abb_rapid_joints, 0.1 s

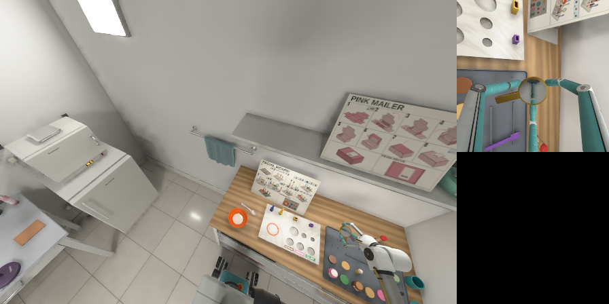R joints -13 69 11 107 71 -58 42, 549 -545 147, 55 15 -82, 74 -55 39, 60, tips 0 -36 199, 32 19 199, -32 19 199. Torso joints 439. Base. Camera 53 15 1163, 62 25 -74, 36 -93 -1
MoveAbsJ [-13.5,68.7,10.8,107.0,71.3,-57.6,42.0], vmax, fine, tool0;
g_MoveTo 60.3;
Set_thumb [0.0,-36.0,198.9];
Set_index [31.7,18.6,199.0];
Set_middle [-31.9,18.6,199.4];
Set_torso [438.9];
Set_base [0.0,0.0,0.0];

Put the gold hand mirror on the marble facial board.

MoveAbsJ [-21.5,54.6,17.0,117.6,60.4,-47.2,41.7], vmax, fine, tool0;
g_MoveTo 45.4;
Set_thumb [0.0,-23.9,196.6];
Set_index [15.8,9.0,195.5];
Set_middle [-16.0,8.8,195.5];
Set_base [0.0,-0.2,0.0];
